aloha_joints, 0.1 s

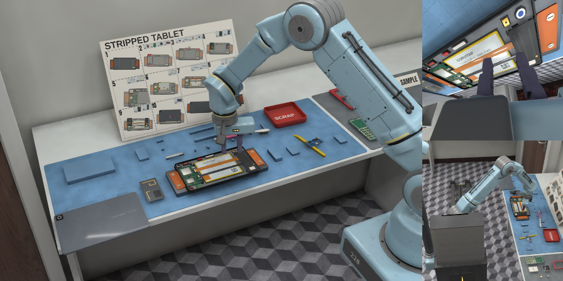R joints 65 46 2 95 -11 50 29, 305 -475 57, 1 10 -100, -95 30 2, 31. Torso joints 517. Base. Camera 740 480 877, -30 -74 -60, -92 39 -2
[1.133, 0.810, 0.032, 1.664, -0.194, 0.877, 0.511, 0.43, 0.517, 0.000, 0.000, 0.000]

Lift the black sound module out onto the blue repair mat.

[1.134, 0.782, 0.036, 1.767, -0.276, 0.792, 0.388, 0.43, 0.517, 0.000, 0.000, 0.000]
